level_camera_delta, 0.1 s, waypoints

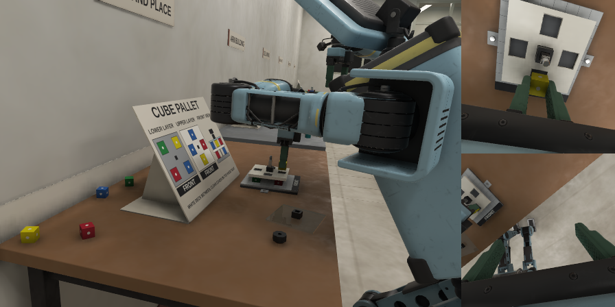R 378 21 1191, 0 100 0, 65 0 76, 110. L 186 277 1027, -3 100 1, 26 0 97, 24. Base. Camera 352, 1 24 97, 100 -5 0

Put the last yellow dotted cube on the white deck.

R499500499500500500500 L499509499500500499476 B500500500
